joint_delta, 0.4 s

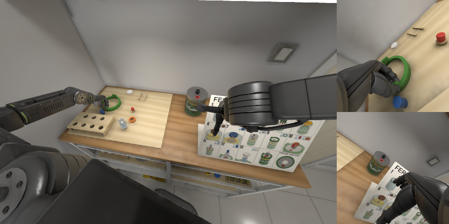R joints 135 23 -117 133 -101 68 -70, 402 -29 1106, 0 0 -100, 100 0 0, 81, tips 13 -10 103, 18 89 104, 3 90 105, -11 90 102, -24 88 86. L joints 108 101 -128 91 79 -32 11, 406 595 904, 0 0 -100, -97 -24 0, 3, tips 13 -30 104, 21 -45 105, 6 -46 105, -8 -34 49, -18 -34 43. Torso joints 756. Base. Head 24 49. Camera 123 34 1423, 59 26 -76, 41 -91 0

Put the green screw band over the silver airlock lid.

R500501500501500500500500 L516534600548497381482498t505465480i495516492m497517490r500500500l500500500 B500500500
